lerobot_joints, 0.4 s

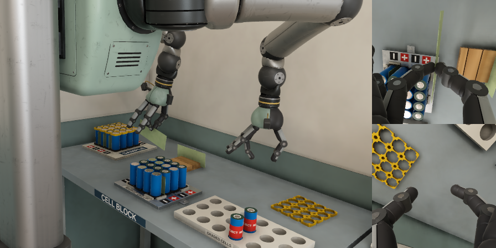R joints 96 30 -117 95 -66 4 30, 538 -173 152, -1 0 -100, -56 83 1, 47, tips 0 -33 145, 23 101 131, 0 32 147, -23 100 132. L joints 102 30 -124 107 -73 4 -19, 469 225 167, -8 20 -98, 100 -4 -9, 0, tips 0 9 145, 23 -85 142, 0 -4 146, -23 -85 142. Torso joints 892. Base. Camera -434 -713 511, 73 64 -25, 67 -74 5
{"right_j1.pos": 96.1, "right_j2.pos": 30.3, "right_j3.pos": -116.6, "right_j4.pos": 94.7, "right_j5.pos": -66.0, "right_j6.pos": 3.6, "right_j7.pos": 30.0, "right_grip.pos": 37, "right_thumb_x.pos": 0.0, "right_thumb_y.pos": -32.7, "right_thumb_z.pos": 145.2, "right_index_x.pos": 23.0, "right_index_y.pos": 101.0, "right_index_z.pos": 130.6, "right_middle_x.pos": 0.0, "right_middle_y.pos": 31.6, "right_middle_z.pos": 146.5, "right_ring_x.pos": -23.0, "right_ring_y.pos": 99.6, "right_ring_z.pos": 131.8, "left_j1.pos": 102.5, "left_j2.pos": 29.6, "left_j3.pos": -123.9, "left_j4.pos": 106.6, "left_j5.pos": -73.1, "left_j6.pos": 3.8, "left_j7.pos": -18.9, "left_grip.pos": 0, "left_thumb_x.pos": 0.0, "left_thumb_y.pos": 9.2, "left_thumb_z.pos": 144.5, "left_index_x.pos": 23.0, "left_index_y.pos": -84.9, "left_index_z.pos": 142.0, "left_middle_x.pos": 0.0, "left_middle_y.pos": -4.4, "left_middle_z.pos": 146.2, "left_ring_x.pos": -23.0, "left_ring_y.pos": -85.1, "left_ring_z.pos": 142.5, "t1.pos": 892.2, "forward.pos": 0.0, "left.pos": 0.0, "turn_left.pos": 0.0}

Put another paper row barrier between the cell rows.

{"right_j1.pos": 96.0, "right_j2.pos": 30.2, "right_j3.pos": -116.6, "right_j4.pos": 94.5, "right_j5.pos": -65.9, "right_j6.pos": 3.6, "right_j7.pos": 29.9, "right_grip.pos": 37, "right_thumb_x.pos": 0.0, "right_thumb_y.pos": -33.1, "right_thumb_z.pos": 145.2, "right_index_x.pos": 23.0, "right_index_y.pos": 102.9, "right_index_z.pos": 128.8, "right_middle_x.pos": 0.0, "right_middle_y.pos": 31.7, "right_middle_z.pos": 146.5, "right_ring_x.pos": -23.0, "right_ring_y.pos": 103.2, "right_ring_z.pos": 128.4, "left_j1.pos": 104.8, "left_j2.pos": 29.2, "left_j3.pos": -130.5, "left_j4.pos": 121.1, "left_j5.pos": -72.0, "left_j6.pos": -1.3, "left_j7.pos": -6.1, "left_grip.pos": 0, "left_thumb_x.pos": 0.0, "left_thumb_y.pos": 1.7, "left_thumb_z.pos": 141.5, "left_index_x.pos": 23.0, "left_index_y.pos": -77.3, "left_index_z.pos": 145.5, "left_middle_x.pos": 0.0, "left_middle_y.pos": 7.8, "left_middle_z.pos": 140.2, "left_ring_x.pos": -23.0, "left_ring_y.pos": -88.7, "left_ring_z.pos": 140.1, "t1.pos": 892.8, "forward.pos": 0.0, "left.pos": 0.0, "turn_left.pos": 0.0}
